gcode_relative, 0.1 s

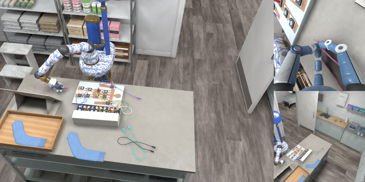R 443 -185 34, -4 71 -70, 4 -70 -71, 1, tips 0 -6 143, 10 1 144, -10 1 144. Base. Camera 1869 645 1796, -64 -6 -76, -11 99 1

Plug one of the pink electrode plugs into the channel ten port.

G91 G1 X0.2 Y1.0 Z3.0 A0.0 B-0.5 C0.5 S15.0
